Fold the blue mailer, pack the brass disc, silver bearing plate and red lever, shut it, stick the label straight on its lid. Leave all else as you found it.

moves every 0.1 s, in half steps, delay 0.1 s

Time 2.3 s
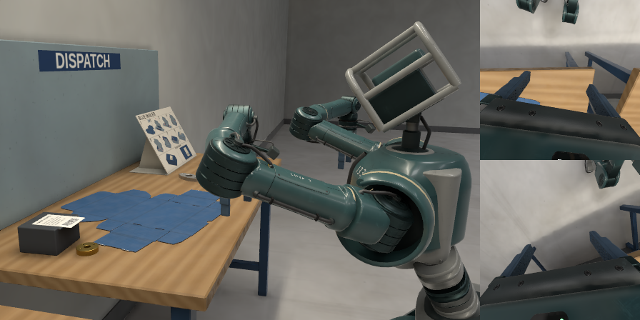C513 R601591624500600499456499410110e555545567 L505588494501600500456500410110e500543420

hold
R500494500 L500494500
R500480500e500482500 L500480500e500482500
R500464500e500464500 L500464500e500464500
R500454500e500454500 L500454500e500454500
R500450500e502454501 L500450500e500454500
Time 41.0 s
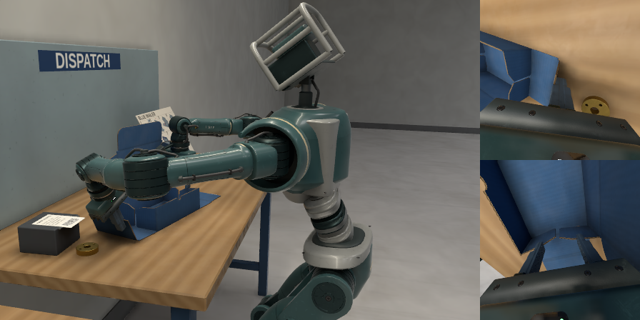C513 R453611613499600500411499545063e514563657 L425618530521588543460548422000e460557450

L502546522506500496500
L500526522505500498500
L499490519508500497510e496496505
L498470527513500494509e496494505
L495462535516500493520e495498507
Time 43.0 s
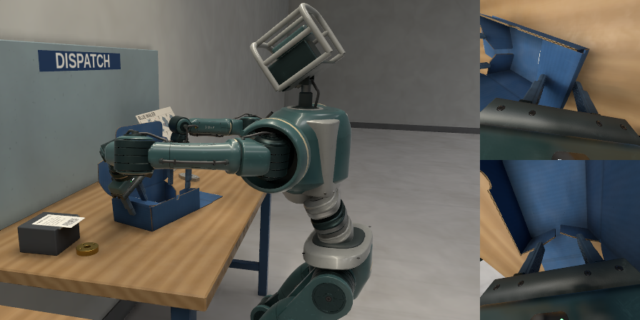C513 R453611613499600499411499545064e514563657 L428614564518591537459541419054e448551475

L498518499468500516500
L498512499482500508500
hold
hold
L493508506498502506500
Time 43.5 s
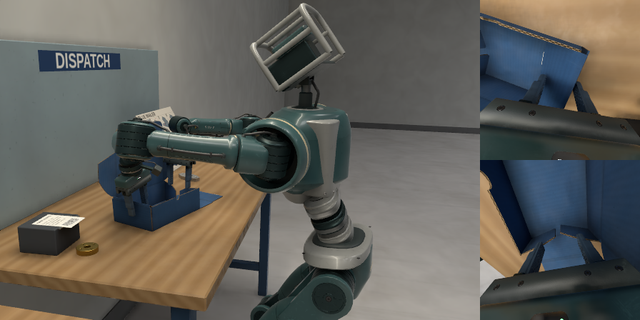C513 R453611613499600499411500545064e514563657 L428616564509598519456521413054e447545485

L487512510496504516500
L481514516498504527500
L476516518499504536496
L476520517499502542500e502478516
L477522510502498546500e502480516
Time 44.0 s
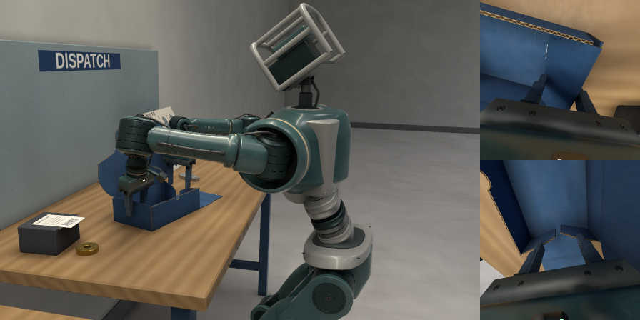C513 R453611613499600499411499545064e514563657 L424619568487598517450509414051e447543488

L477524504507496537500
L478520500509498527488
L479516492506498517500
L481510488503500508487
L479508481
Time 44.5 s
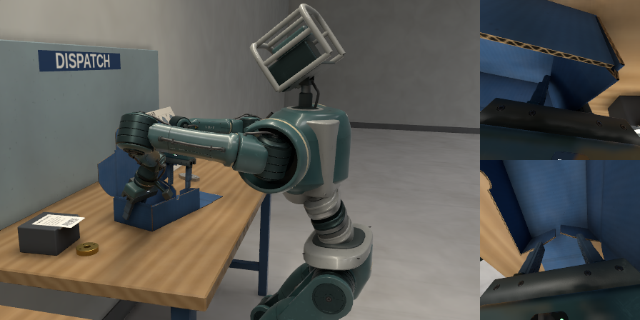C513 R453611613499600499411500545064e514563657 L420623568462589523450501414036e447542488

L478506474499498502500
L476502469
R506534502 L476500469
L477500472
L481500478
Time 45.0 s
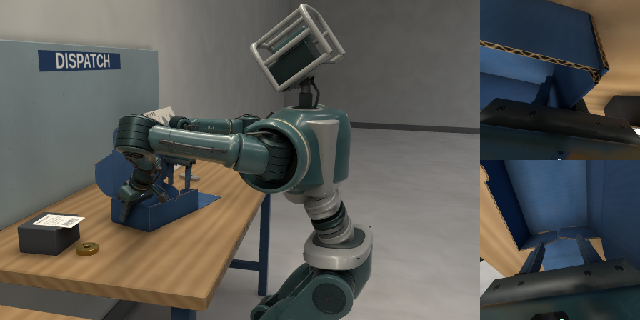C513 R453611613499600499411500545062e514563657 L418623564462589524449502414031e447542484

hold
L487502489
hold
hold
L488508491
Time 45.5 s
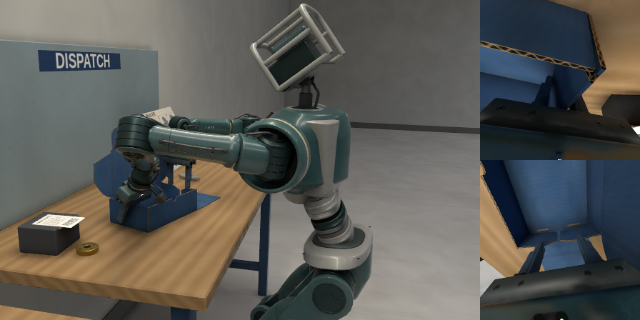C513 R453611613499600499411500545063e514563657 L417623562461589524449501414030e448542482

L488514491
L488522493
L488532493
L488544491
L490552492
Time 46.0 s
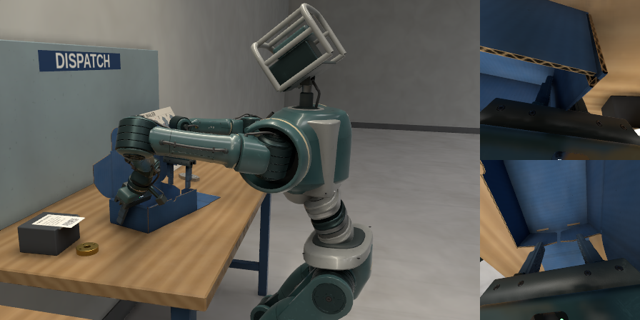C513 R453611613499600499411499545063e514563657 L417624562461589524449501414029e447543482

L490554492
L490552494
L490546498
L493542502
L493540506
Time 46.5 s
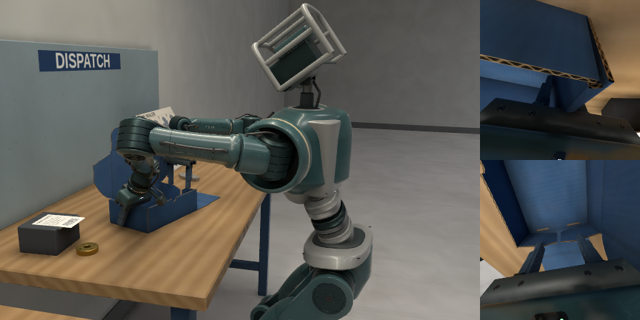C513 R453611613499600499411499545063e514563657 L417626562462590523450501414029e447544483

L496538509
hold
hold
L495530509
L495520507e498504512
L493506506e499492513
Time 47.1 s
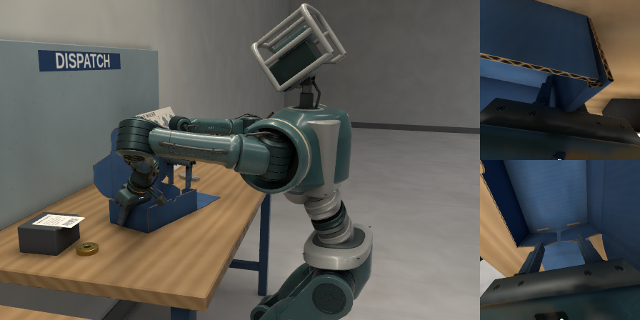C513 R453611613499600499411500545063e514563657 L417626562463590524449502414029e447544483

L493494506e500492504
L490488498
L487486489499498504500
L487488484
L487494484
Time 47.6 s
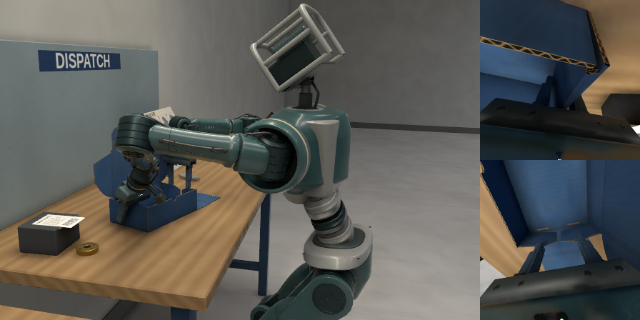C513 R453611613499600499411500545063e515563657 L416623562461589523449500414029e448542482

L490496487
L491498490
hold
hold
hold
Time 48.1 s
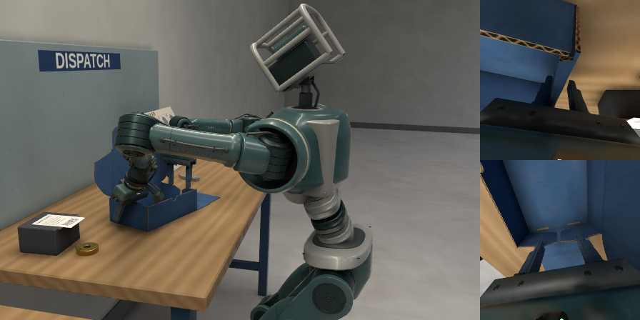C513 R453611613499600499411500545063e514563657 L415622560460589523450500414031e448541480

hold
L492506493
L492514493
L491524495
L491532495
L494540493
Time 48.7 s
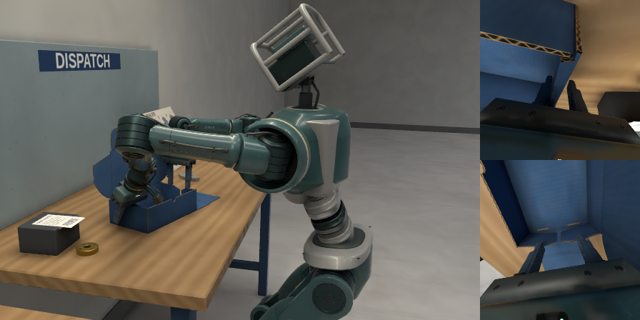C513 R453611613499600499411500545063e514563657 L414624559460589523450500414030e448543481

L494544493
L495550492
L494552493
L493550495
L494546498
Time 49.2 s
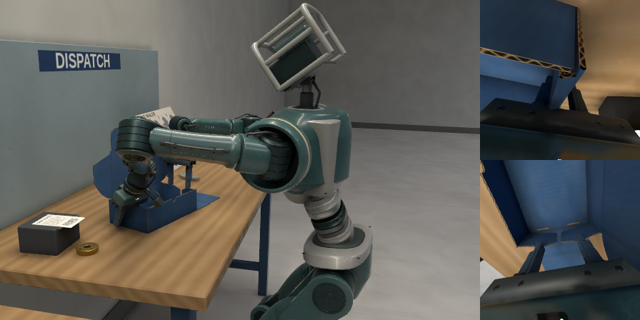C513 R453611613499600499411499545064e514563657 L415626560462589524450501414030e448544481

L496542500
L497540503
hold
hold
L497532503497498507505
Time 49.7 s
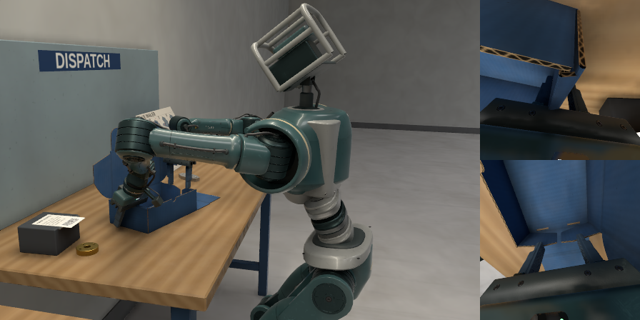C513 R453611613499600499411500545064e514563657 L415626560463590524449502414029e448544481

L497524503
L497510501
L497498501
L500492504498498506500
L501490509
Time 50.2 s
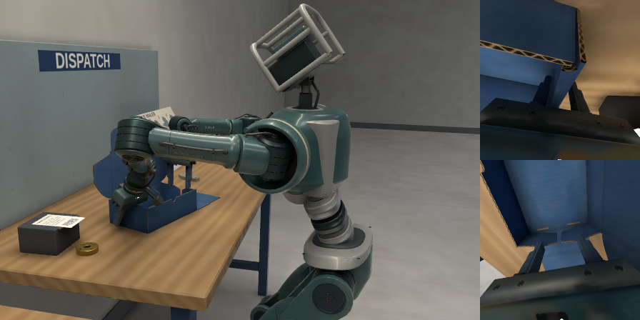C513 R453611613499600499411500545064e514563657 L415625560462590523449501414034e448543481

L501492509
L500498506
hold
hold
L497502501
L497502501500500500475
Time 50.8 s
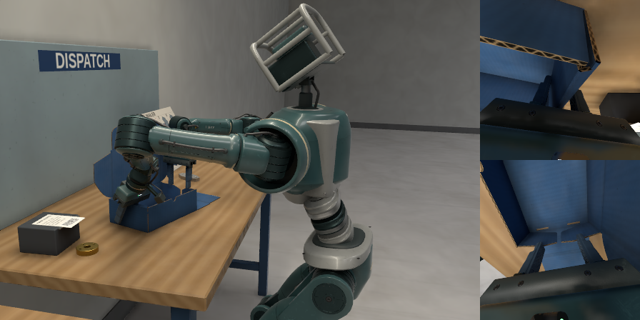C513 R453611613499600499411500545064e514563657 L416623561461589523450500413034e448542482

hold
hold
hold
hold
hold
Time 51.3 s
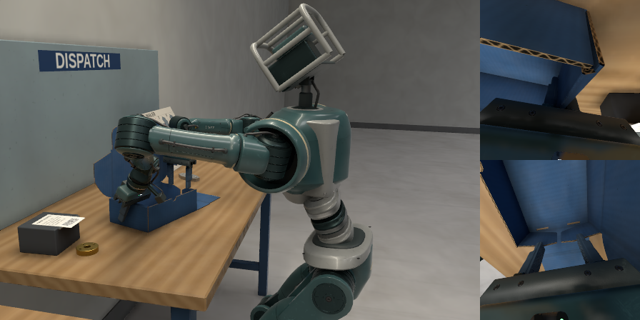C513 R453611613499600499411500545064e514563657 L416623562460589523450500414010e448542482

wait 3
L493504495
L493508495
L492514493
L491520495
L494528493
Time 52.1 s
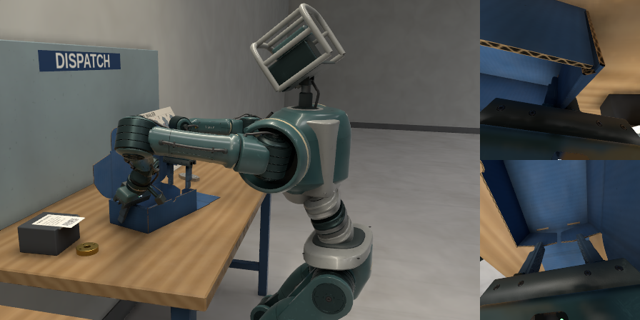C513 R453611613499600499411500545064e514563657 L416624561460589523450500414010e448543482

L494538493e497512507
L494546493
L494550493
L492552493
L492552493
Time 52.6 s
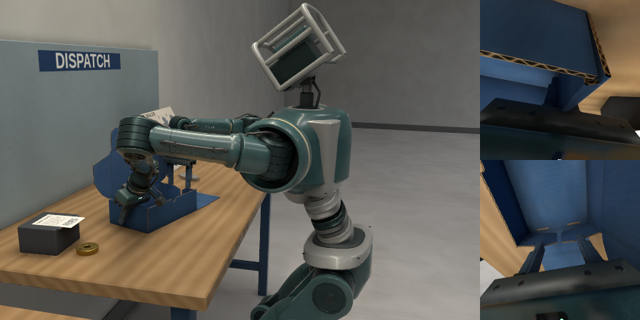C513 R453611613499600499411499545064e514563657 L416626562461589523450500414010e447543483

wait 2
L491552495
L491556495
L493558495
L493562497
hold
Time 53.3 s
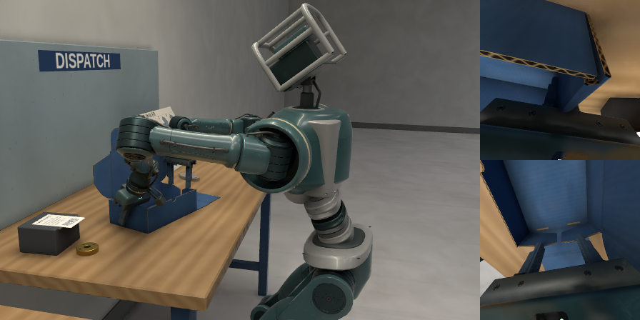C513 R453611613499600499411499545063e514563657 L416626561462590523450501414010e447544483

R493506502499500497500 L493508502501500498500
hold
hold
hold
L500510500502500505500
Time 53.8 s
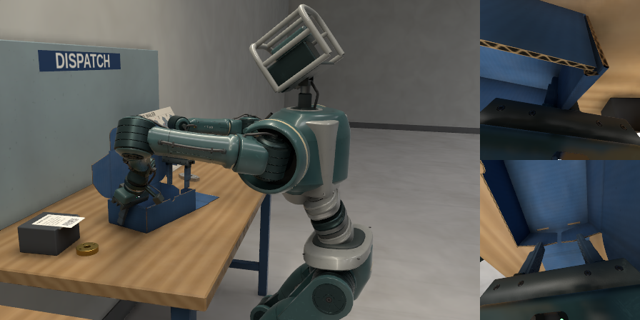C513 R452611613500600498411500546064e514563657 L416626562465591522450501414010e447543483

L500510500
L500510500
R502506501499500497500
R502504501 L500508500
R502504501499500497500
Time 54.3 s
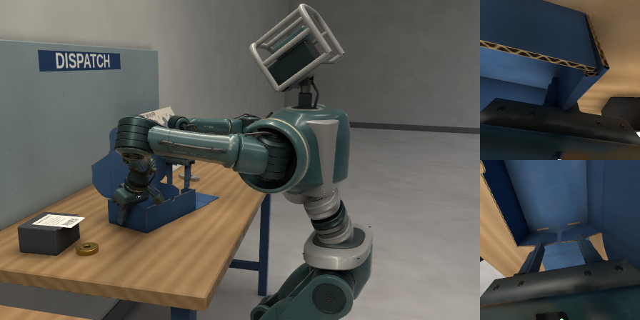C513 R452611613500600498411501545064e514563657 L415626562464591522450501414010e447543483

R500504500499500497500
hold
hold
hold
L500508500501500503505
hold
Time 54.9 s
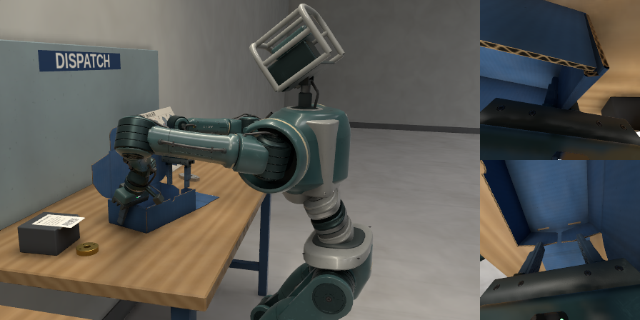C513 R452610613501600498411502545064e514563656 L415625562464591522450501414010e447543483

hold
R502504501
L501508498
R500504500 L500504500500500504500
L498500499502500507500
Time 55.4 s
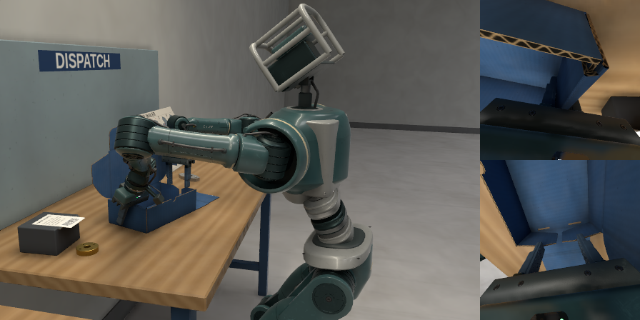C513 R452610613501600498411502545064e514563656 L415625562463590522450501414015e447543483

R500502500 L498498499503500508500
L500498500
L500500500500500504500
hold
hold
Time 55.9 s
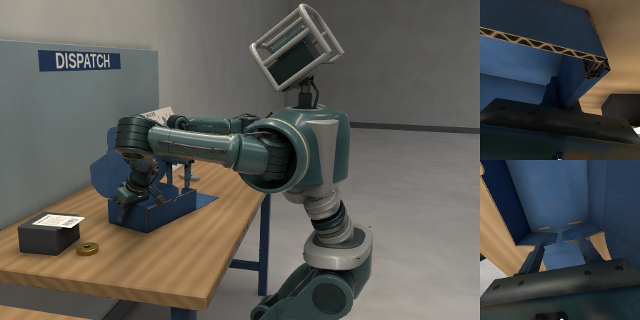C513 R452610613501600498411502545064e514563656 L415624562460588523449500414015e447543483

L498502499500498500495
hold
L500502500502500501497
hold
hold
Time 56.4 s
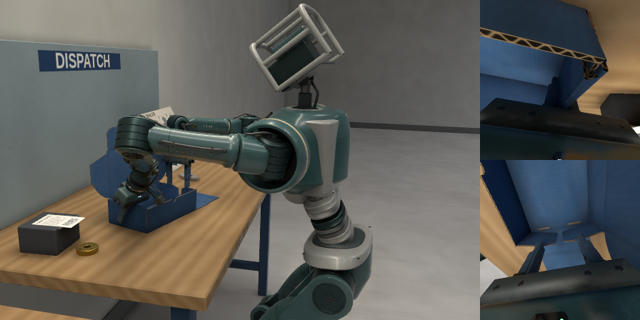C513 R452610613501600498411502545064e514563656 L415624562459588523450500413009e447543482

hold
L500508500
L500516500
L500528500498500499500
L499542497
L499546497499500497500
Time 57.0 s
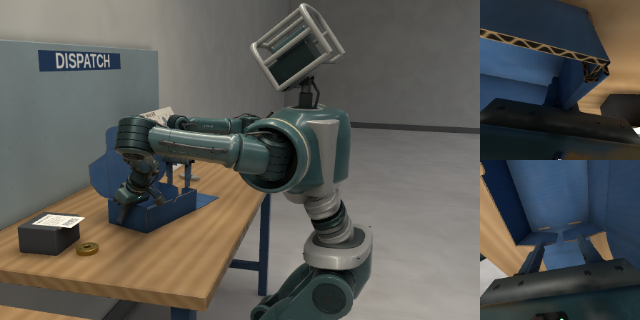C513 R452610613501600498411502545064e514563656 L415625562459588523450500413010e447543483

L500550496499500497503
L499548497500500500497
L497546497500500500497
hold
hold
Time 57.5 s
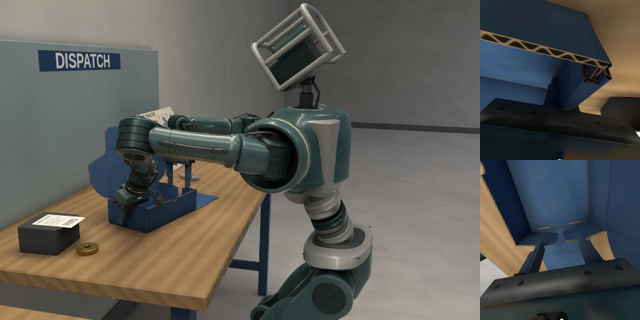C513 R453610613501600498411502545064e514563656 L415626562462590522450500413010e447544483

hold
hold
R497508501 L494544498502500505504
R497512501 L494542498
R497516501 L494540498
R497520501 L494538498
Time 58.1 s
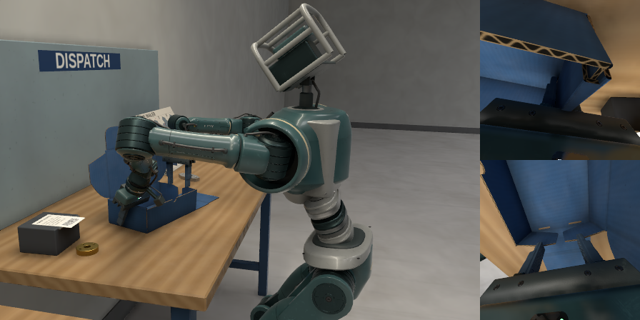C513 R453610613501600498411502545064e514563656 L416626562462590522450500413014e447544483

R497524501
R497526501
L494538498
L494538498500498504500
hold
hold
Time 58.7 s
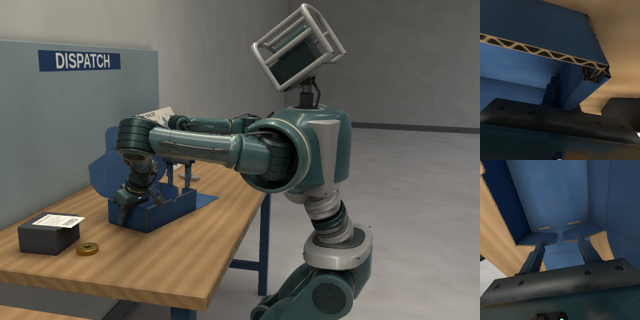C513 R453610613500600498411501545062e514563657 L416626562463590523450501413014e447544483

R497526501499500497492
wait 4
R500520500
hold
hold
hold
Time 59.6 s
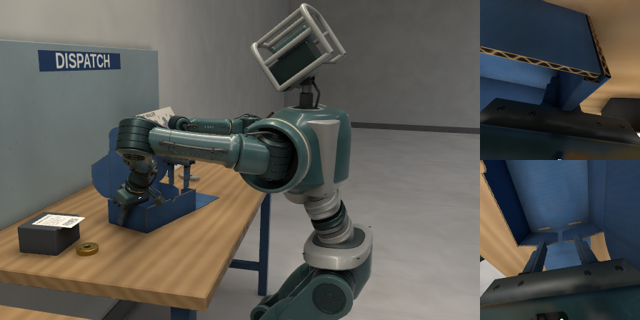C513 R453611613500600498411501545053e514563657 L416626562463590523450501413014e447544483

hold
R498508493
R498496489500498496460
R504484491501486498460 L494536498
R510472506502470501460
R530478533502446501460
R545492556502426501467
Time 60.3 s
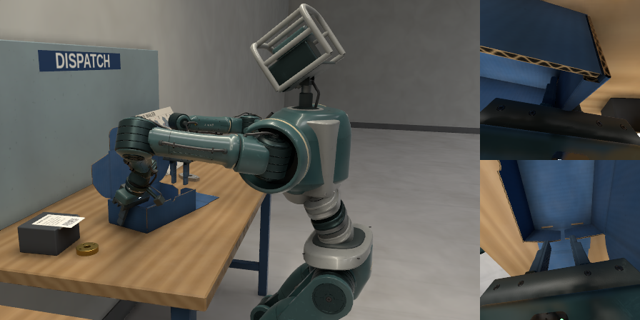C513 R454607612501600499406501535033e514561657 L416626562463590523450501413014e447544483

R548502570502418501500
R544504575502418501500
R538508579503416499500
R534510584503416499500
R533512586501418498500
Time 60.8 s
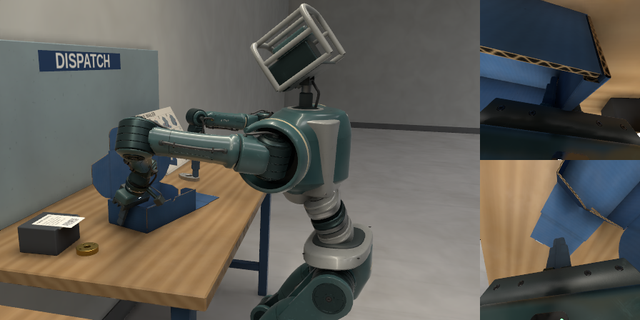C513 R468606633500600500411500454000e534561671 L416626562463590523450501413014e447544483

R532514583501420498500
R523536567503436499500
R513560548503458499500
R506578528501478498500
R499582513
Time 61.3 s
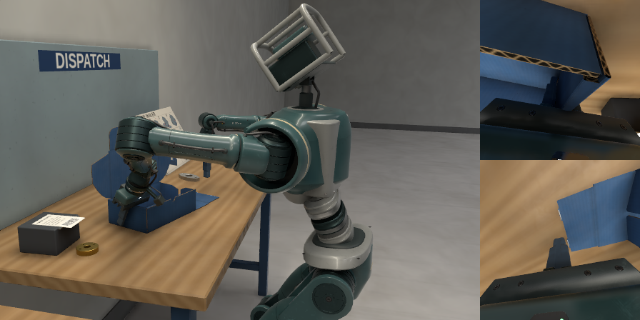C513 R475615650500600500450500414000e546564675 L416626562463590523450501413014e447544483

R496568505
R497550501
R497532501
R496520500
hold
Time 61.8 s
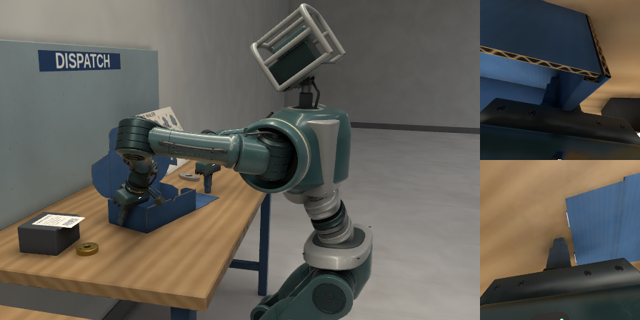C513 R475629651500600500451500413000e546568675 L416626562463590523450501413014e447544483

hold
R491510496
R486510492
R481508484
R478508479
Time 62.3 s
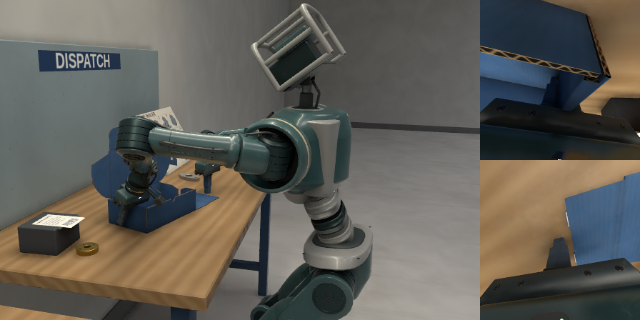C513 R475629651501600501450501413000e545568674 L416626562463590523450501413014e447544483

R484506481
R490502487
R493492491
R493478491497500501500
R490464487492500505500
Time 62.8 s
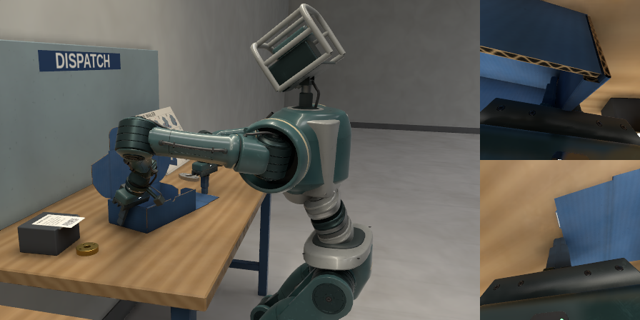C513 R473627648500600501450501413000e543568674 L416626562463590523450501413014e447544483

R486456480484500509500
R481454471473500515500
R475458460464498520500
R471472454458498525500
R468490449456498524500e524510505
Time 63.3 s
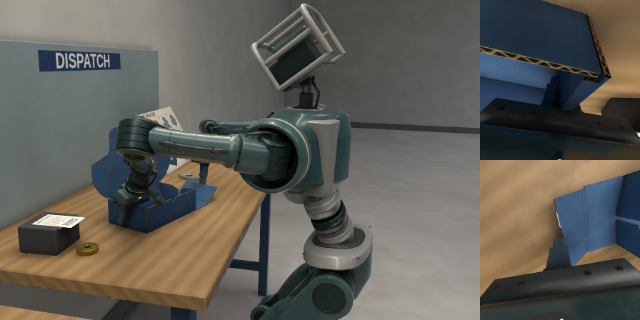C513 R470616644490598484451481415000e547566675 L416626562463590523450501413014e447544483

R472516457465500519500e521520502
R479528470475500514500e513524499
R486540480486500509500
R488544482
R488538482495500502500
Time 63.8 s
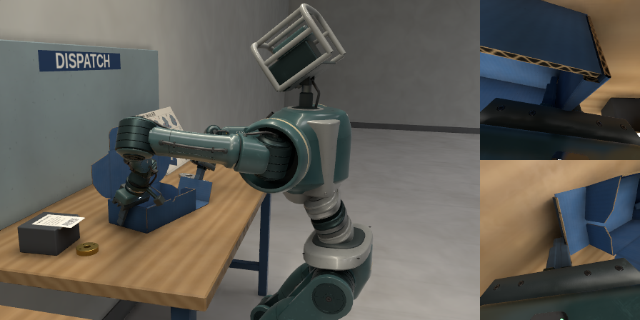C513 R465619635475587458457451424000e552571675 L416626562463590523450501413014e447544483

R486512486493500502510
R487484484490500505509
R485466479486500508520
R482460476483500511500
R477462470478498513524
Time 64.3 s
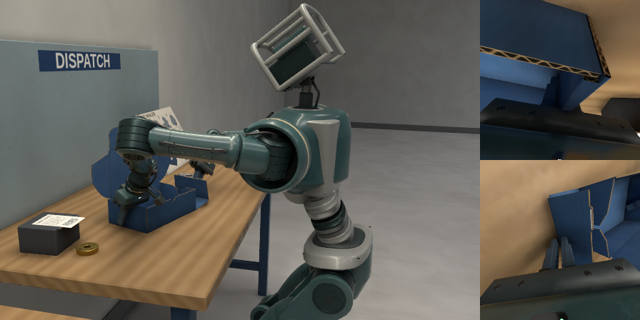C513 R462618630471582450459442429015e551573675 L416626562463590523450501413014e447544483

R475470465478498513500
R473478459478500513522
R472486457481500510500
R474492458486500508525
R474498458
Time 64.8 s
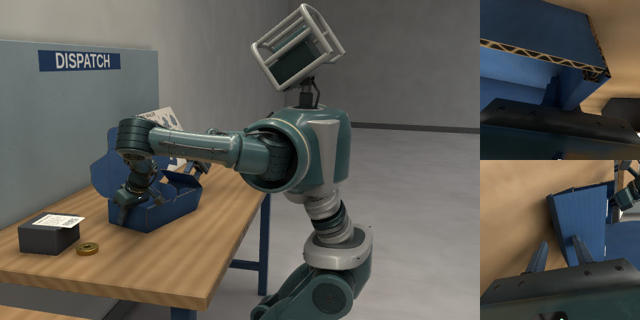C513 R457611620463567436467426441054e549577673 L416626562463590523450501413014e447544483

R474498458500500500516
R473500459508500495500
R474508462520500488489
R477514470534500479500e432462482
R483520478545500472481
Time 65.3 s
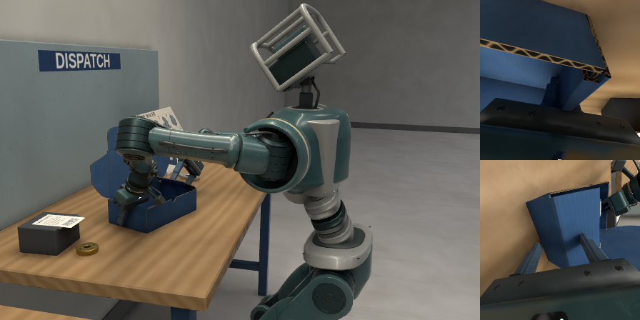C513 R451611610465572440465430438073e540576671 L416626562463590523450501413014e447544483

R489526489550502470500
R494528498550502470500
R497524503542500475500
R497518503528500483500
R497512503514500491500
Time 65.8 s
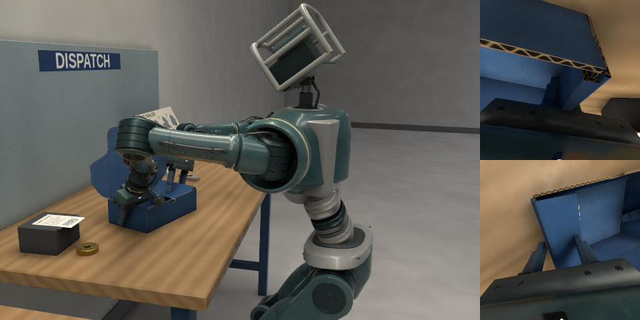C513 R449615607486596476453472417054e520565661 L416626562463590523450501413014e447544483

hold
hold
R492508503511502504500
R490514505524502511500
R485520505534502518500
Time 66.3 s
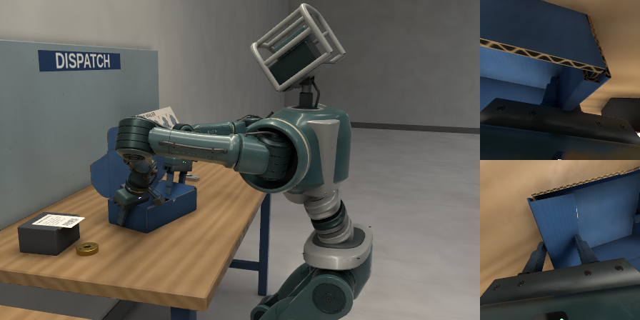C513 R449617608488598485452481415054e517564659 L416626562463590523450501413014e447544483

R482524508543504523496
R482526514539504526500
R485524516530504527487
R488520519519502522500
R493516519509500514488
